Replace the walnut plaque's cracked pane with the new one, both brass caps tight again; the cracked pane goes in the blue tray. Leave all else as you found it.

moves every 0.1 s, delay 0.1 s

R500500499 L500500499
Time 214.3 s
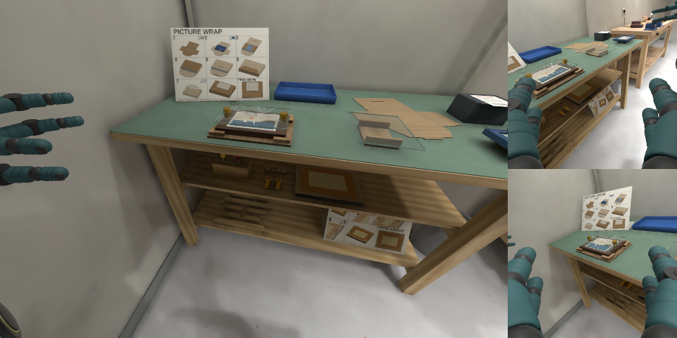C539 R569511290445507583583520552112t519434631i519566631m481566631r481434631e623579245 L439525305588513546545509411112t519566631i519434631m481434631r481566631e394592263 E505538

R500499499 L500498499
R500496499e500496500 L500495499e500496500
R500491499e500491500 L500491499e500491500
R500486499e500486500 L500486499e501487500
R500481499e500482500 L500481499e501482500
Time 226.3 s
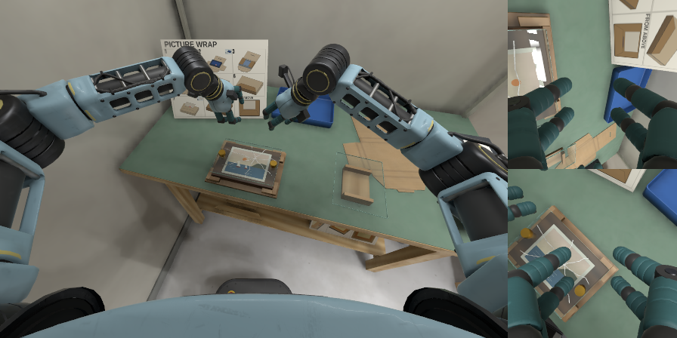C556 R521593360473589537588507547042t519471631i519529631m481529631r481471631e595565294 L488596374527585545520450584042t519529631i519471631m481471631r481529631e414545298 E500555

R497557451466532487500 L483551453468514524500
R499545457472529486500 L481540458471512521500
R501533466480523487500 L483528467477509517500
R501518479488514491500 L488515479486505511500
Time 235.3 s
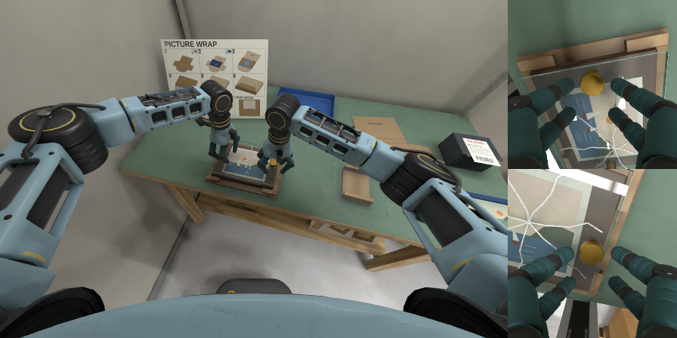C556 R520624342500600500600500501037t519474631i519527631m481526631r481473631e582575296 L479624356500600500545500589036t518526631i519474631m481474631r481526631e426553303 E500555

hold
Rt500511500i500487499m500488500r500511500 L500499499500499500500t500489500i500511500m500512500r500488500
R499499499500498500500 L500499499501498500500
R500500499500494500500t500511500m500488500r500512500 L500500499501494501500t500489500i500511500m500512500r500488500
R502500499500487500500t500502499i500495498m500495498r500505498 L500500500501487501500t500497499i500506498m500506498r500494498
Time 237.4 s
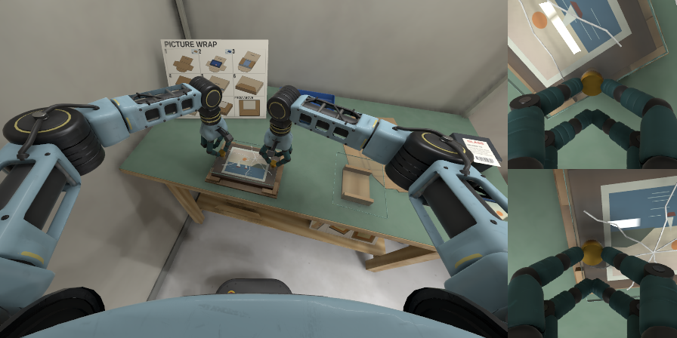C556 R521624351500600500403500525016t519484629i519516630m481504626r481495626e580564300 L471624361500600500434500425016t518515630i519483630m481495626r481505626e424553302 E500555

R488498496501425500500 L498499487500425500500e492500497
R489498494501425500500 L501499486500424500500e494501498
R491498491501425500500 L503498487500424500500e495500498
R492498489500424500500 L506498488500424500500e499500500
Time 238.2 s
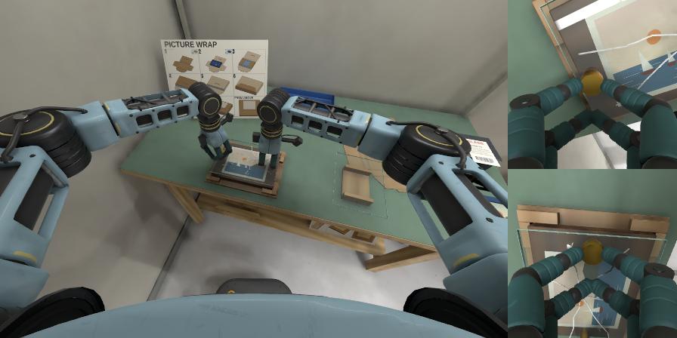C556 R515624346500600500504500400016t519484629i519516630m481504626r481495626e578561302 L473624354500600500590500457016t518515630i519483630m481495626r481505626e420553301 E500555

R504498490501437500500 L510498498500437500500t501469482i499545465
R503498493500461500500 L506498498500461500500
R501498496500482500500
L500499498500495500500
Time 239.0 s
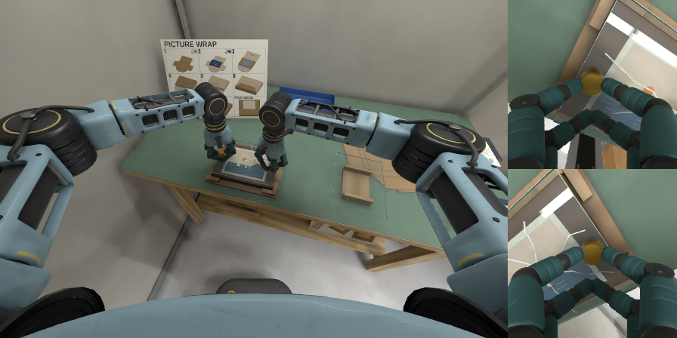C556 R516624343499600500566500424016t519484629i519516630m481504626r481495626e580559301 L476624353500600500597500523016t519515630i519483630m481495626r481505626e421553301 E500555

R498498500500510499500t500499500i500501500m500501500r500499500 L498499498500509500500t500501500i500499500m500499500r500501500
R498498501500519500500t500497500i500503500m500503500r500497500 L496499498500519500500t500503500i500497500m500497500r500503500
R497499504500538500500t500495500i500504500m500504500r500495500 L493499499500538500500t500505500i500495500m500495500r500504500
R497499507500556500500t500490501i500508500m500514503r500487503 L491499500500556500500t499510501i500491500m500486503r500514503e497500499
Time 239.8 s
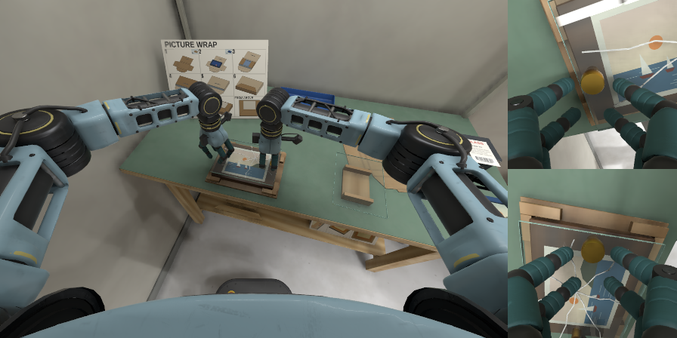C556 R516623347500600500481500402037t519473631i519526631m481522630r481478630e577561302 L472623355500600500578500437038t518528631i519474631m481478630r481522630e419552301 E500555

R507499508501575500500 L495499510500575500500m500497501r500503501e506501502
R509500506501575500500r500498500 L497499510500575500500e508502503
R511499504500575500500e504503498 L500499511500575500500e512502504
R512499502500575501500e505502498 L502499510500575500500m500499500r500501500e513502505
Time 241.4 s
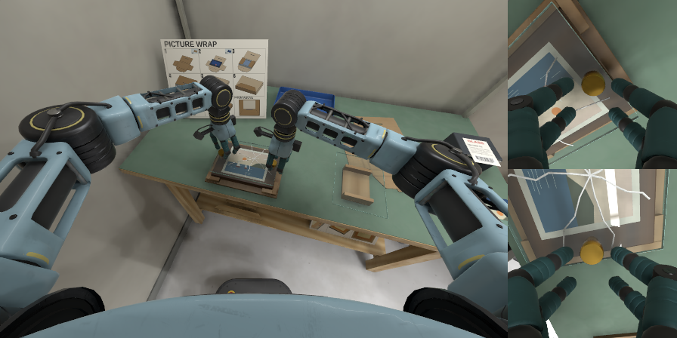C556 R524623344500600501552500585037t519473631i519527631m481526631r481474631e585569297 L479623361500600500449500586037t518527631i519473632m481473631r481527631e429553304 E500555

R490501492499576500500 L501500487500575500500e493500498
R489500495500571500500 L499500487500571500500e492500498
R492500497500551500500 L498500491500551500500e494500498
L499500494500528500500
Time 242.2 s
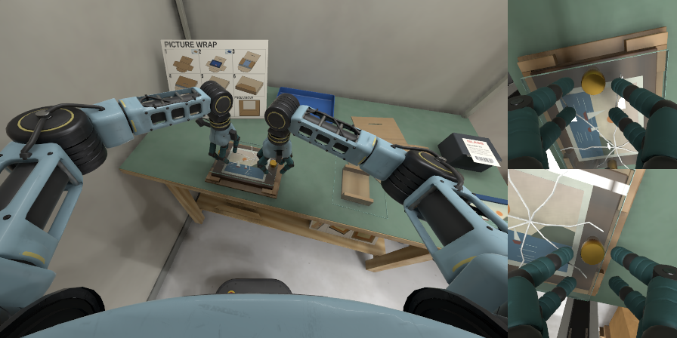C556 R520624342500600500600500501037t519473631i519527631m481526631r481474631e582573296 L479624356500600500545500589037t518527631i519473632m481473631r481527631e425553303 E500555

Rt500511500i500489500m500489500r500511500 L499499499500499500500t500488500i500513500m500512500r500488500
R501499500500498500500 L500499500499498500500
R502499500500494499500t500512500i500489500m500489500r500511500 L500499501499494500500t500488500m500512500r500488500
R503499500501487499500t500504499i500494499m500494499r500506499 L501500501500487500500t500493497i500512495m500512496r500489496
R505500500501472500500t500515493i500476489m500478490r500522490 L501500503500472500500t500481490i500530483m500527485r500474485
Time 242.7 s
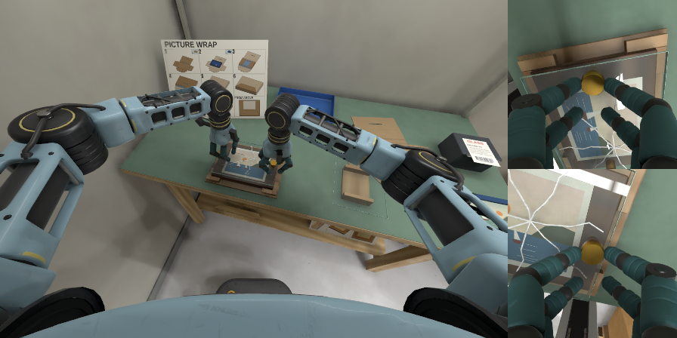C556 R520624342500600500600500504020t519482631i519519631m481517631r481483631e582573297 L479624356500600500543500590020t518518632i519482632m481484631r481516631e426553303 E500555

R508500501500453500500t499527484i500461474m500464476r500536476 L501500506500452500500t500472483i500542470m500536473r500464474
R510499503500437500500t499532480i500455465m500462469r500538469 L500499509500437500500t501473485i500539473m500528479r500472479e511501503
R510499506500428500500t500531481i500457467m500470475r500530475 L498498510500428501500t501470482i500542468m500529477r500471477e510500502
R509498508500425500500t500532481i500455466m500468474r500532474 L496498510501426501500i500543466m500529476r500470476e510499503
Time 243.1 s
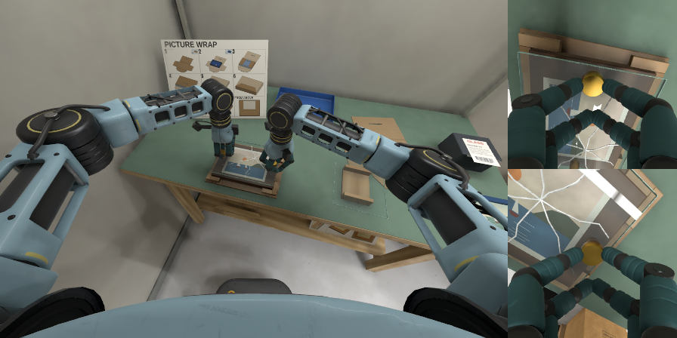C556 R522624342500600500588500547016t518484630i519516630m481505626r481495626e584572297 L480624358500600499498501600016t518516630i519484631m481496626r481505626e428554303 E500555

R507498509500425500500 L493498509501425501500e507500502
R505498511500425499500 L491498507501425501500e503499501
R502499512500425499500 L489498505500425500500
R499498512500425500500 L488498503500425500500
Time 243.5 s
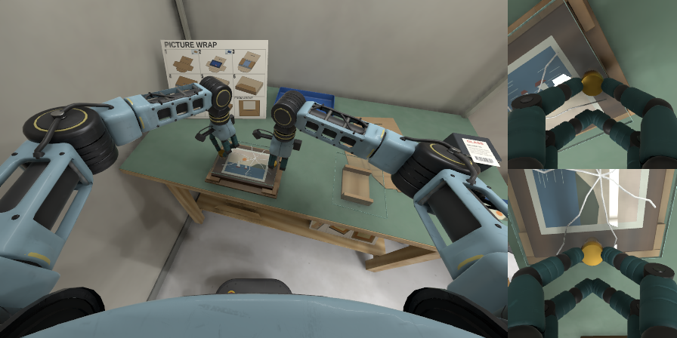C556 R524624345500600500521500598016t518484630i519516630m481505626r481495626e585568298 L478624362500600500423500564016t519516630i519484631m481496626r481505626e430554304 E500555

R497498511500425500500e490490506 L487498501500425501500
R495498510500425500500e489489506 L488498498500424501500
R492498509501424500500e488490506 L488498495500424501500
R490499507500424500500e486492506 L489499493500425500500
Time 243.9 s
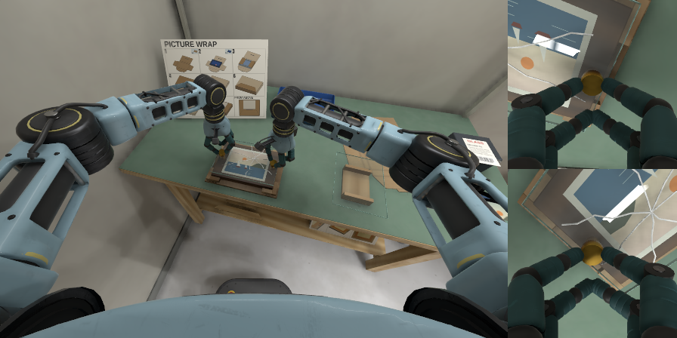C556 R524624349500600500438500579016t518484630i519516630m481505626r481495626e582565300 L474624363500600500402500482016t519516630i519484631m481496626r481505626e428554303 E500555

R489499505500425500500 L491498491500425500500
R488498502500425500500 L493498489499425500500e490498497
R488498499500425500500 L495498488499424500500e490498497
R488498497501424500500 L498498487499425500500e491497497
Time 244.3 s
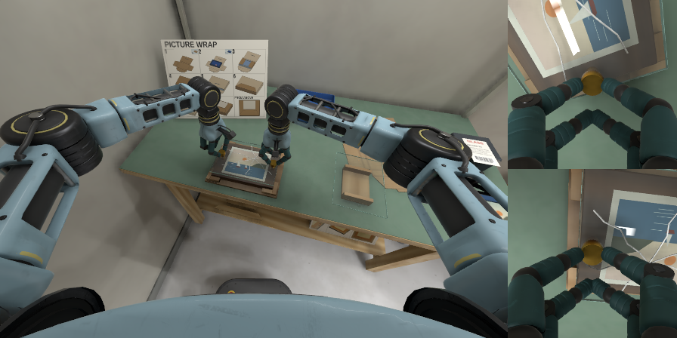C556 R520624351500600500400500492016t518484630i519516630m481505626r481495626e578562302 L471624360500600500461500408016t519516630i519484631m481496626r481505626e422553302 E500555

R489499494500424500500 L501499487500425501500e494499498
R491498492500424500500 L503498487500425501500t499471483i501544465e495499498
R493498490500424500500 L506498488500424500500e497499499
R495498489500424500500 L508498490500424500500e502500501
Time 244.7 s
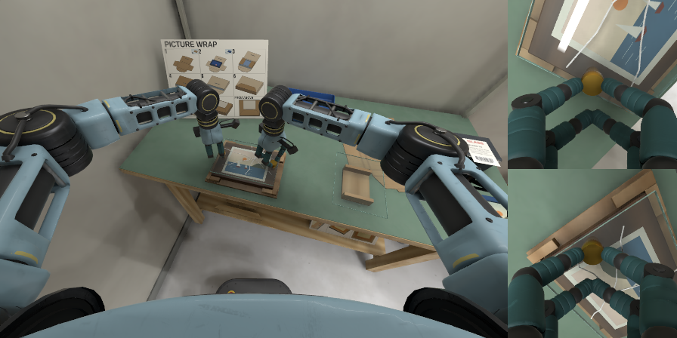C556 R517623349500600500434500425016t518484630i519517630m481505626r481495626e577561302 L471624357500600500535500406016t519516630i519484631m481496626r481505626e420552301 E500555

R497498488500424500500i499454464 L509498492500424500500e503500501
R500499487500425500500 L511498494500425500500e505501501
R503499487500425500500 L511499496500425500500e508501503
R504498490500437500500 L510498498500438499500
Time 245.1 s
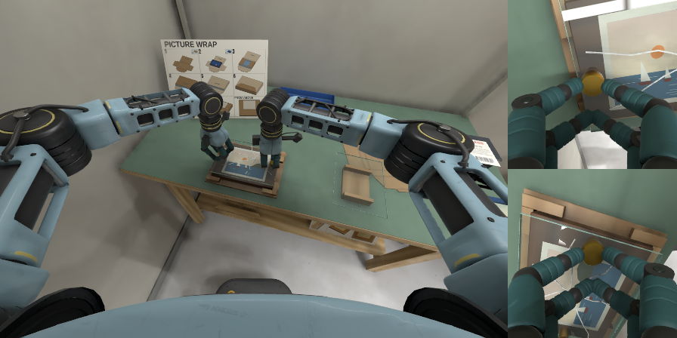C556 R516623345500600500525500403016t518485630i519517631m481505626r481495626e579559302 L474623354499600500598501478016t518516630i519484631m481496626r481505626e421552301 E500555

R503499493500460500500 L506498499500460499500
hold
hold
hold
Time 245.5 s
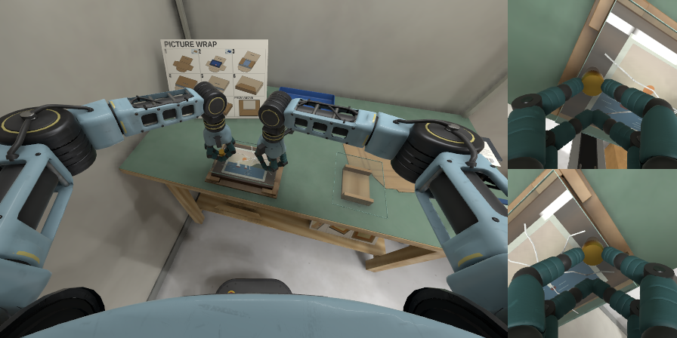C556 R517623343500600500565500424016t518485630i519517631m481505626r481495626e580559301 L476623354500600500597500522016t518516630i519484631m481496626r481505626e421553301 E500555

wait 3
R500499499501501500500t500517493i499473486m500482489r500518489 L500499498500501500500t500484493i500526486m500517489r500483489
R500499499501503500500t500501500i500501500m500499500r500499500 L499499498500503500500t500501500i500501500m500499500r500499500
R499499500500510500500t500498500i500502500m500502500r500498500 L498499498500509500500t500502500i500498500m500498500r500502500
R498499501500519500500t500496500i500504500m500504500r500496500 L497499498501519500500t500504500i500496500m500496500r500504500
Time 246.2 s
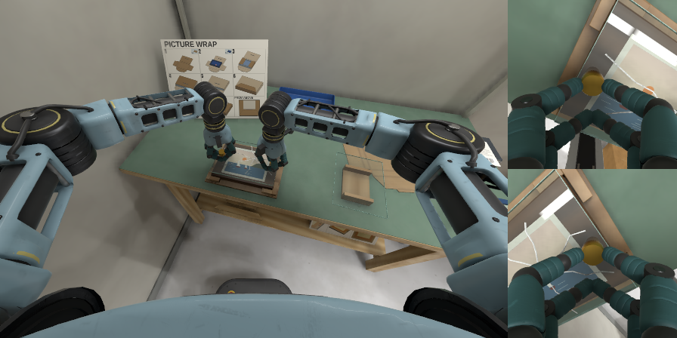C556 R517623343500600500565500424017t518484630i519518631m481505626r481495626e580559301 L476623354500600499598500522018t518517630i519483631m481495626r481506626e421553301 E500555

R497499504500536500500t500491500i500508500m500512502r500488502 L494499499501537500500t500508500i500491500m500488502r500512502
R497499507500553500500t500489500i500509500m500515503r500485503 L492499500500553500500t501510500i500490499m500485503r500515503e498500499
R498498509500565500500t500494501i500505500m500515504r500486504 L490499502500564500500t501506501i500494500m500485504r500514504e496498498
R499498510501569500500m500511503r500490503e492501502 L490499503500569500500t501501501m500490503r500510503e499498499
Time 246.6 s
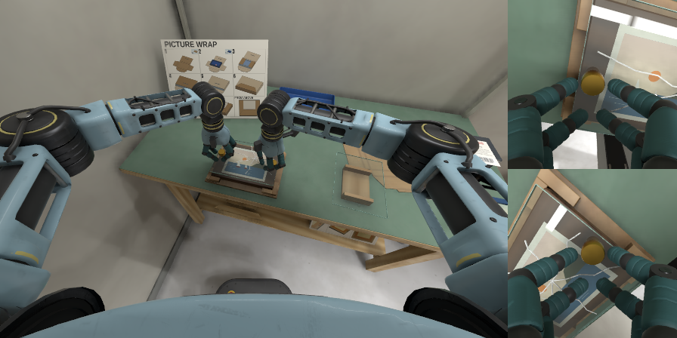C556 R516623345500600500534500406033t518476630i519525631m481515628r481485628e579560302 L474623354500600500599500486033t518525630i519476631m481485628r481515628e420553301 E500555

R502499510501571500500r500494502e494502501 L491499505500571500500t500499501m500494502r500507502
R504499509501571500500m500504501r500496501e496502500 L493498507500571500500m500496501
R507499508500571501500e498503500 L495499508500571500500
R508499507500571501500 L497499509500571499500
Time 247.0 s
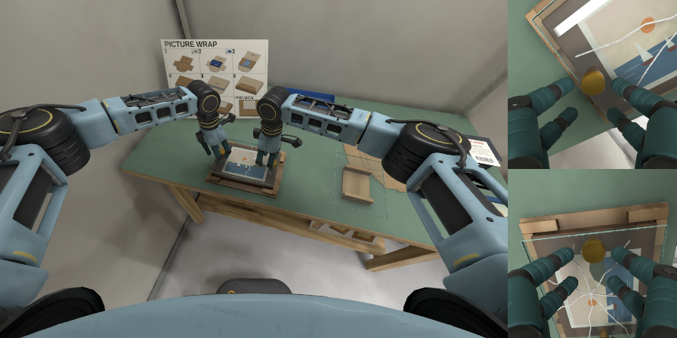C556 R516623349500600500455500411037t518474631i519527631m481525631r481475631e577561302 L471623356500600500559500419037t519527631i519473631m481475631r481525631e420552301 E500555

R510499505500571500500r500499500 L499499510500572499500
R511500503500571500500 L501499510500572500500
R512499501500571500500 L503499509500571500500e515501505
R512500499500571500500 L506499508501571500500e515500505
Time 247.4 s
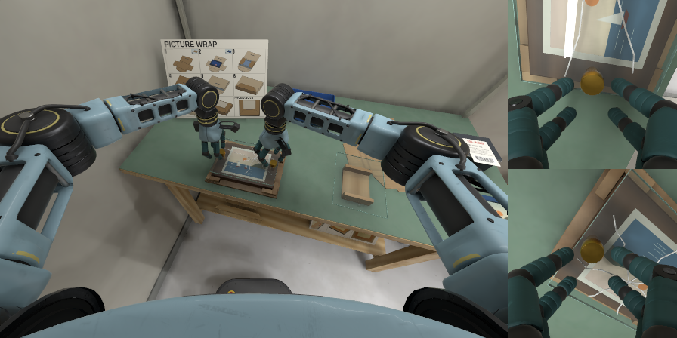C556 R519623351500600500404500473037t518474631i519527631m481526631r481474631e578562302 L470623359500600499480499402037t519527631i519473631m481474631r481526631e422553301 E500555

R512499496501571500500 L508499507501571500500e514500504
R510500494501571500500e509505497 L509500506501571499500e515502504
R509499492500571500500e510505496 L510499504500571500500e515502503
R507499490500571501500e508505496 L511499502500571500500e514502504
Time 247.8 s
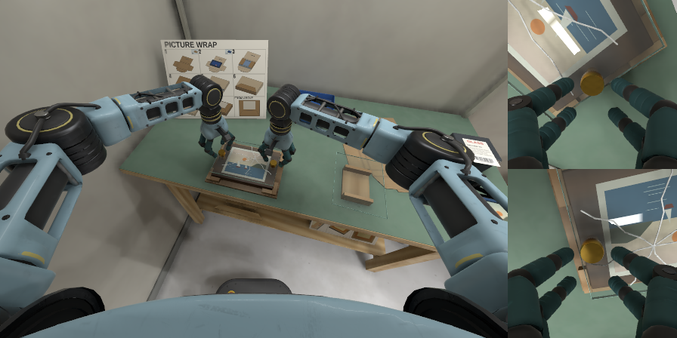C556 R523623350500600501415500552037t518474631i519527631m481526631r481474631e581564300 L472623362500600500414500448037t519527631i519473631m481474631r481526631e426553303 E500555

R506500489500571501500e508507495 L511499499500571500500e512502503
R504500488500571500500e506508495 L511499496500572500500e509501503
R501500488500572500500e504509496 L510500494500572499500e506501501
R499500488500572500500e502509496 L509500492500571499500e503501501
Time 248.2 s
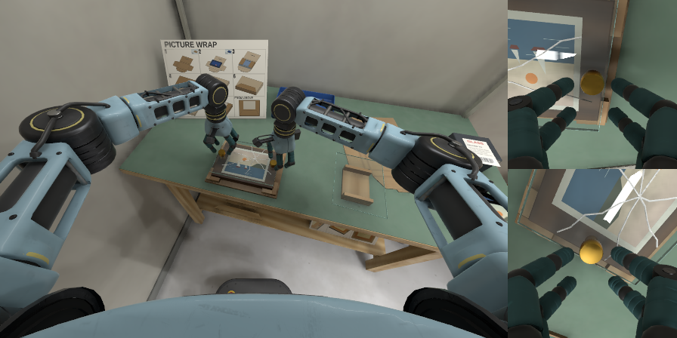C556 R525623347500600500481500598037t518474631i519527631m481526631r481474631e584566298 L476623363500600499404500528037t519527631i519473631m481474631r481526631e429553304 E500555

R496500488500571500500 L508500491501571499500e500501500
R495500489500567500500 L506500490501567500500e498501499
R495500492500548500500 L504500492500548500500e500501499
R497500495500526500500 L501499495500526500500
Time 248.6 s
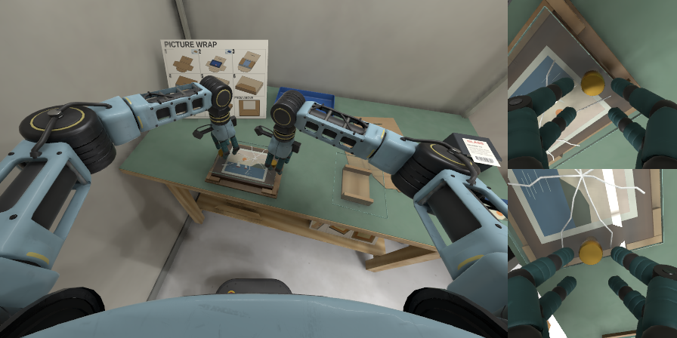C556 R524623344500600500559500581037t518474631i519527631m481526631r481474631e585569297 L479623360500600500456500590037t519527631i519473631m481474631r481526631e429553304 E500555

hold
hold
hold
hold
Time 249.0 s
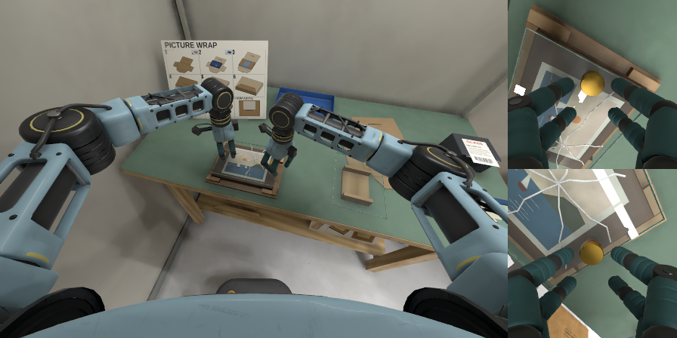C556 R523624343500600500576500565037t518474631i519527631m481526631r481474631e584570297 L479624360500600500477500597037t519527631i519473631m481474631r481526631e429554303 E500555

Rt501512500i500488500m500488500r500512500 L501500498500499500500t500488500i500512500m500512500r500488500
R501499499500497501500 L501500499500497500500
R502499500500491501500t500511500i500488500m500488500r500512500 L501500500500490500500t500488500i500512500m500512500r500488500
R503499501500481500500t500504498i500494498m500494498r500506498 L499500501500481500500t500492497i500512496m500512496r500489496
R504500504500464500500t500516492i500477488m500478488r500522488 L497500503500463500500t500481490i500529484m500527485r500474485
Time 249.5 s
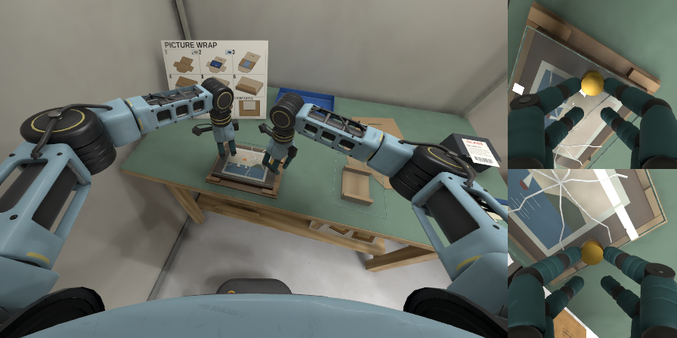C556 R523624343500600500572500570020t519482632i519518632m481515631r481485631e585570297 L480624360500600500471500596020t518518632i519482632m481485631r481515631e429554304 E500555

R505500506500447500500t500527484i500462475m500465475r500535475 L495500505500447501500t500471482i500542470m500537472r500463472
R504499508501435500500t500530482i500459470m500465472r500535472 L493499506500435501500t500473484i500538474m500528479r500472479e503500500
R502498510501430500500t500531482i500458469r500530476 L492498505500431501500t500470482i500541469m500529477r500471477e502498500
R500498510501429500500t500530482i500458468m500470476r500530476 L490498504501429500500i500542467m500529476r500470476e498498500
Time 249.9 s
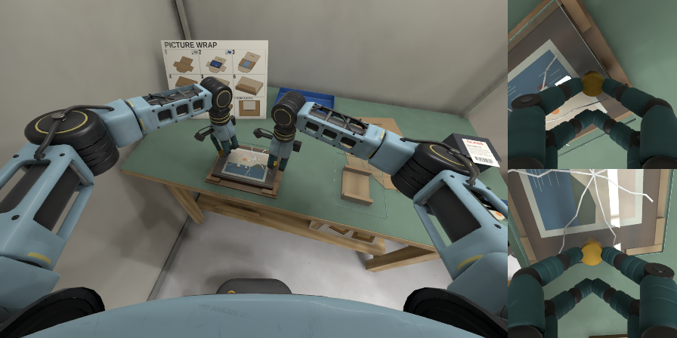C556 R525624345500600500529500596016t519484630i519516630m481505626r481495626e585569297 L478624361500600499429500570016t518516630i519484631m481495626r481505626e430555303 E500555

R498498510500429500500 L489498502501429500500i500543467m500530475e497499500
R495498510500429500500 L489498499500429500500e495499499
R493498509500429500500 L489498497500429500500e493500498
R492498507501429500500 L490498494500429501500e493500498
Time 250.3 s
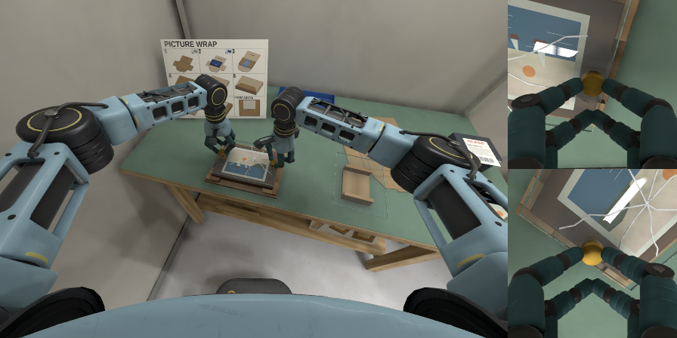C556 R524624348500600500450500586016t519484630i519516630m481505626r481495626e583566299 L475624363500600500400500495016t518516630i519484631m481496626r481505626e428553303 E500555

R490498505501429500500 L491498492500429501500e492499498
R489498503501429500500 L492498491500428500500e491499498
R489498500500429500500 L494499489500428500500e490499497
R489498498500429500500 L496498488500429500500e491500497
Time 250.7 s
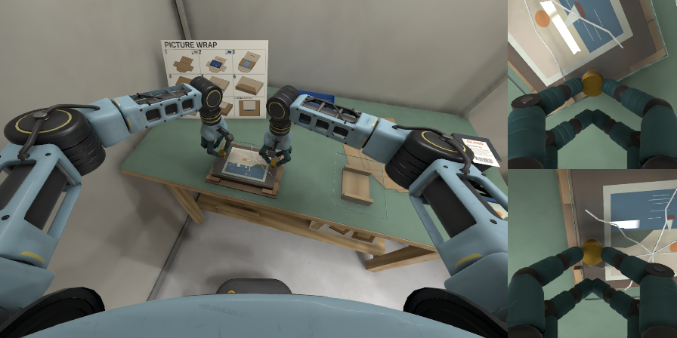C556 R521624351500600500402500521016t519484630i519516630m481505626r481495626e580563301 L471624361500600500436500423016t518516630i519484631m481496626r481505626e424553302 E500555

R489498496500429500500 L498498488499429500500e493500498
R490498494500428500500 L501499487499429500500e495500498
R492499491500429500500 L503499488500428500500e497500499
R493499490500429500500 L505499489500428500500e499499500
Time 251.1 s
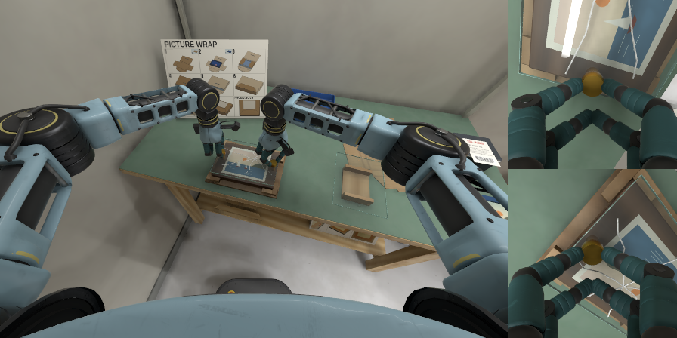C556 R517623350500600500425500434016t519484629i519516630m481505626r481495626e577561302 L471623357500600500523500403016t518516630i519484631m481496626r481505626e420553301 E500555

R496499488501429500500t499529483i500457467 L507499490500429500500
R498499488500429500500 L509499491500429500500
R500499488500429500500 L510499493500429500500
R503499488500429500500e506495500 L511499495500429500500e507500503
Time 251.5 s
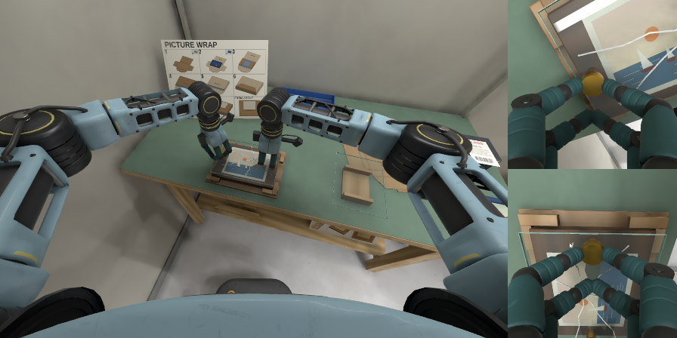C556 R516623347500600500487500401016t518484629i519516630m481505626r481495626e578561302 L472623355500600500582500443016t518516630i519484631m481496626r481505626e420553301 E500555

R504499489500432500500e508494499 L511499497500432500500i499543466
R503498492500451500500 L508498499500452500500
R502497495 L505496499500474500500
R501495497 L502495499
